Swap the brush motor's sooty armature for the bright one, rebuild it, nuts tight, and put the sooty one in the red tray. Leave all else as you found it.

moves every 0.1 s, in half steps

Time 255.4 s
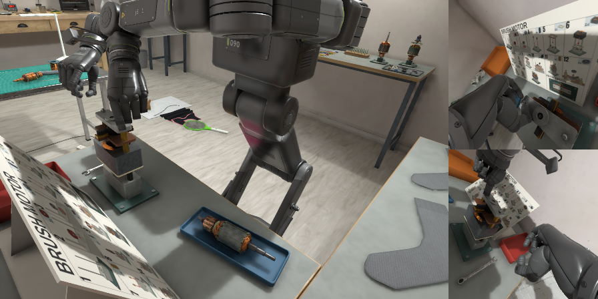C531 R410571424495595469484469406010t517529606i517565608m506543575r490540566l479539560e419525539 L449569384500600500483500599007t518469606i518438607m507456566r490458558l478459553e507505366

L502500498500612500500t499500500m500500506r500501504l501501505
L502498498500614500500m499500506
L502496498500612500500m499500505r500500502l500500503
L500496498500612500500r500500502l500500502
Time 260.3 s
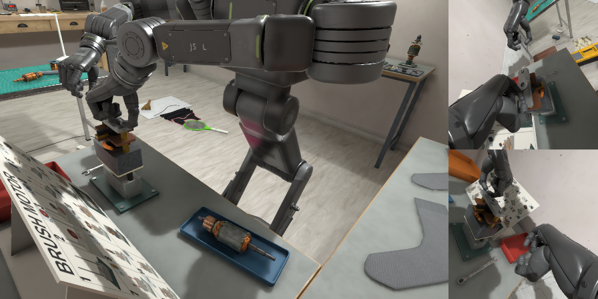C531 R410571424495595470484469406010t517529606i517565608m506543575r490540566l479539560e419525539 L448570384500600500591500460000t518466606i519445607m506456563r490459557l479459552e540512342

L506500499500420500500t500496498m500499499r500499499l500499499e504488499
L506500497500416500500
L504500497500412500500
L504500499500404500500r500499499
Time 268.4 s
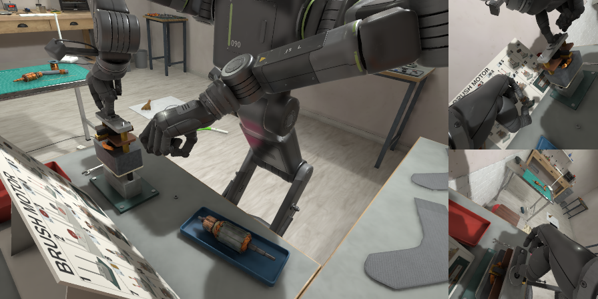C531 R432570402500600500437500578009t518530606i517565608m506543575r490540566l479539560e425494450 L474574365473596493592528527010t517471606i518435608m506457574r490460565l478461558e570501338

L498464486497522507500l501500501
Rt499498501
hold
hold
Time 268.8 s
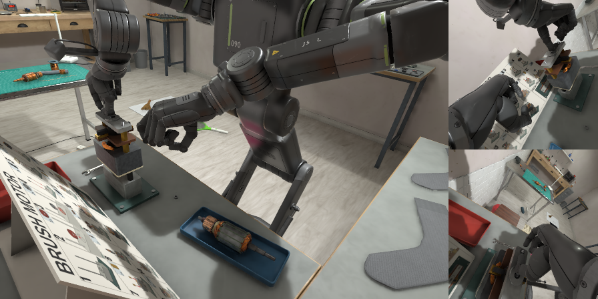C531 R432570401500600500437500577010t517529606i517565608m506543575r490540566l479539560e425494450 L473570363470595495594531517010t517471606i518435608m506457574r490460566l479461559e576501338

hold
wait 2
L499498504
hold
Rt500498500 L499498504
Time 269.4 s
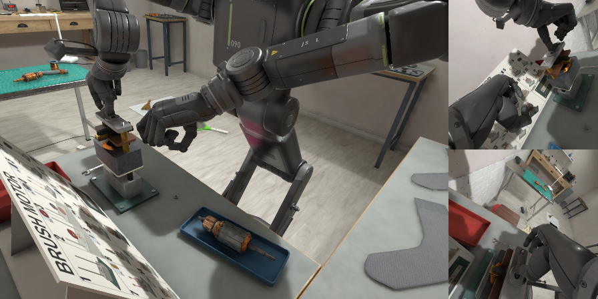C531 R432570402500600500437500577010t517529606i517565608m506543575r490540566l479539560e425494450 L473570364470595495594531517010t517471606i518435608m506457574r490460566l479461559e576501338

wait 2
Rt500503501i501495500
hold
Rt500504500i501495500
Rt500503500i500495500
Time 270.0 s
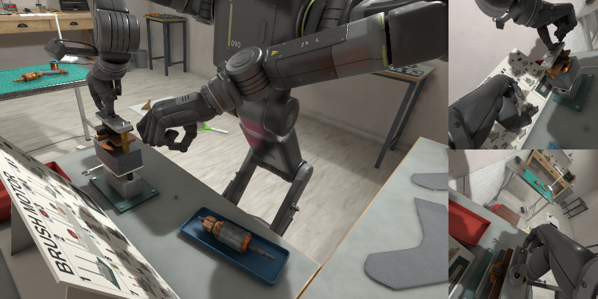C531 R432570401500600500437500577005t518532607i518560608m506543575r490540566l479539560e425494450 L473570364470595495594531517010t517471606i518435608m506457574r490460566l479461559e576501338

Rt500503500i500495500
Ri500501500
Rt500503500
Rt500502498i500496498m500500499r500500499l500500499
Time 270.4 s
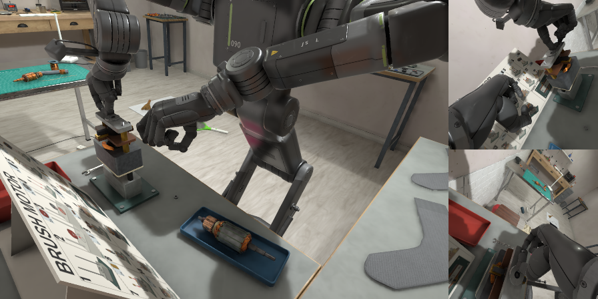C531 R432570401500600500437500577002t518534607i519559608m506543575r490540566l479539560e425494449 L473570364470595495594531517010t517471606i518435608m506457574r490460566l479461559e576501338

Rm500500497r500500498l500500498
Rr500500497l500500497
Rt501503499i501496499m500500497
Rt501504499i501496499m500500498r500501498l501500498
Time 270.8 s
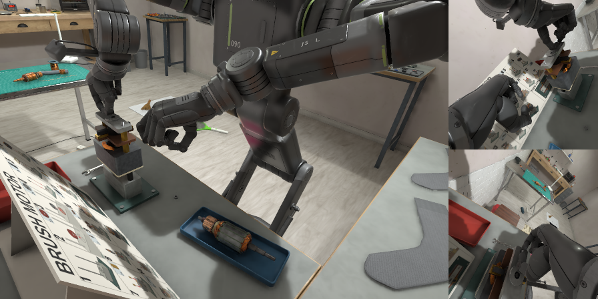C531 R432570402500600500437500577000t518534606i519556607m506543571r490540563l478539557e425494449 L473570364470595495594531517010t517471606i518435608m506457574r490460566l479461559e576501338

Rt501505498i501495498m500500498
Rt501506498i501494498m500500498r499501498l500501498
R498500502500478500500i501493497
R496500503500436500500t501507497m500501498
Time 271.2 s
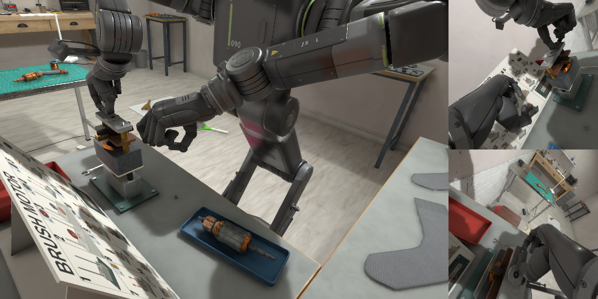C531 R432570402500600500430500571000t518535606i519555608m506543569r490541561l478540555e425494450 L473570364470595495594531517010t517471606i518435608m506457574r490460566l479461559e576501338

R496500503500402500500t500508497i501492496r500500499l500500499e486470537
R496500503500390500500
R496500501500388500500t500509496i502491495m500500499r500501498l501500499 L499498504498500500500
R496502501500386500500t500510495i502490494m500500498l501500499e469480574
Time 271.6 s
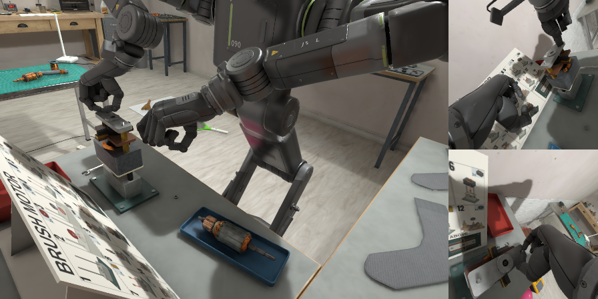C531 R432570401500600500400500506000t518535606i519555608m507544567r490542559l478540554e421489459 L473570364469595494593531517010t517471606i518435608m506457574r490460566l479461559e576501338

R498502500500386500500
R498502500500386500500t501511494i502489493r500500499l500501499
R498502500500386500500e467500600 L500498500
R500502500500386500500t502512494i503488493m500500499r500501498l500501499
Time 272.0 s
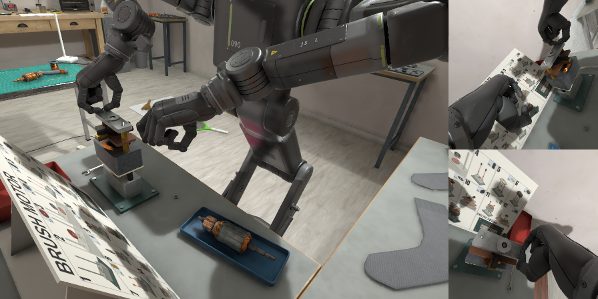C531 R431570401500600500423500436000t518535606i519555608m507544566r490542558l478541553e414487476 L473570364469595494593531517010t517471606i518435608m506457574r490460566l479461559e576501338

R500502500500390500500t501513493i503487492m500500498l500500499
R502502500500394500500e489504571
R502502502500404500500t501514493i503486491r500500499l500500499e503478544
R502502502500420500500
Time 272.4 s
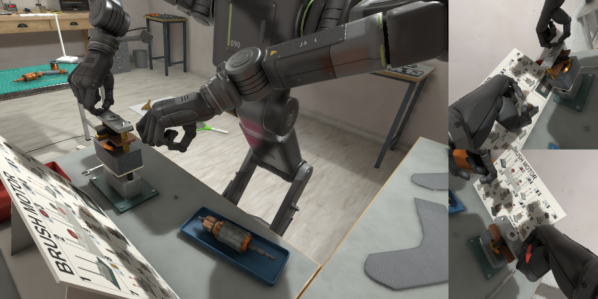C531 R431570400500600500481500402000t518535606i519556608m507544564r490543557l478541552e412486490 L473570364469595494593531517010t517471606i518435608m506457574r490460566l479461559e576501338

R502502502500438500500
R502502502500446500500m500501499r500501499e497508505
R502502502500448500500e480548517
R502502502500444498500e470588525
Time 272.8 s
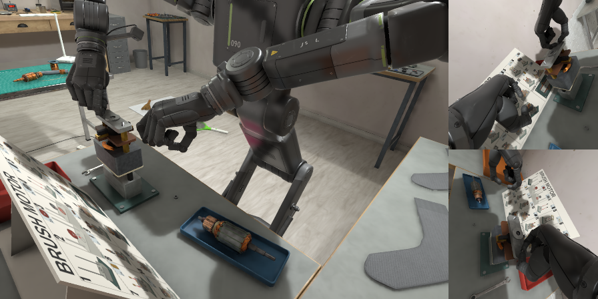C531 R431570400499600500514500401000t518535606i519555608m507545563r490543556l478541552e412486492 L473570364469595494593531517010t517471606i518435608m506457574r490460566l479461559e576501338

R502502502500436498500e469608523
R504502501500432498500e477606508
R504502501500420500500e484606486
R505502503502404500500
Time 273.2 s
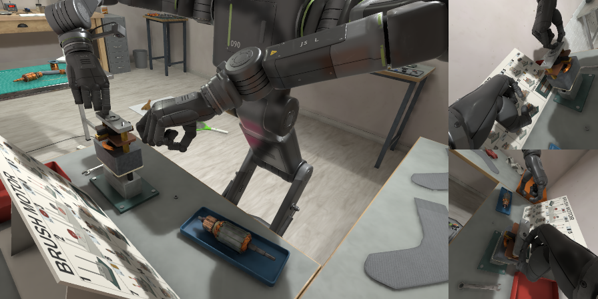C531 R432570400499600500556500417000t518535606i519555608m507545563r490543556l478541552e407506493 L473570364469595494593531517010t517471606i518435608m506457574r490460566l479461559e576501338

R505502503502392498500
R505502503502388498500
R505502505500386498500e517524406
R505502505500386498500
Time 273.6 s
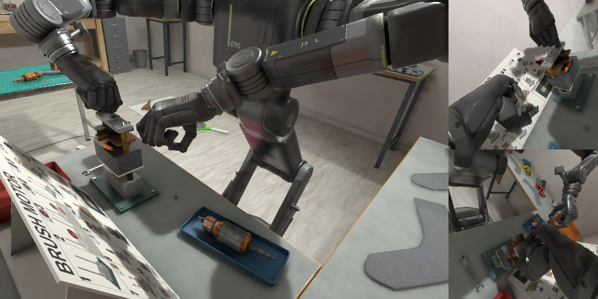C531 R432570400500600499599500486000t518535606i519556608m507545563r490543556l478541552e409515478 L473570364469595494593531517010t517471606i518435608m506457574r490460566l479461559e576501338

R505502505502412498500
R503502506502454500500
hold
hold
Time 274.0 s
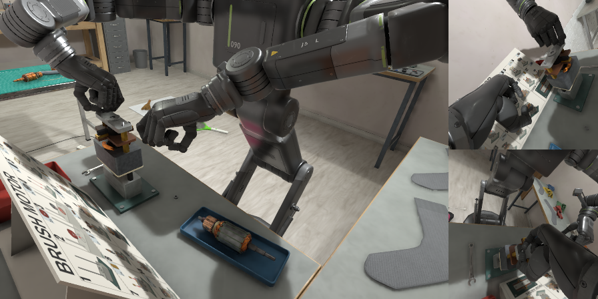C531 R433570400500600499599500515000t518535606i519555608m507545563r490543556l478541552e412516468 L473570364469595494593531517010t517471606i518435608m506457574r490460566l479461559e576501338

hold
R501500506t501509495i502489493e501494496
R501498506t500503499i500497498
Rt500499500i500501500
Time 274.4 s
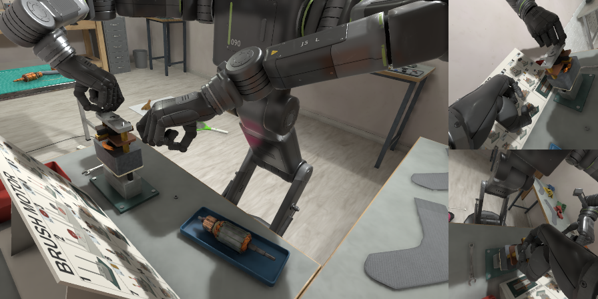C531 R433570400500600500599500516000t518535607i519556608m507545563r490543556l478541552e412515468 L473570363469595494593531517010t517471606i518435608m506457574r490460566l479461559e576501338

R501498504500506500500t500498500i500502500
R501498504500542500500t500497500i500502500
R498498502500582500500t501497500i500503500e477498574
R496498503500608498500t500495500i499506500m500499502r500499502l500500501
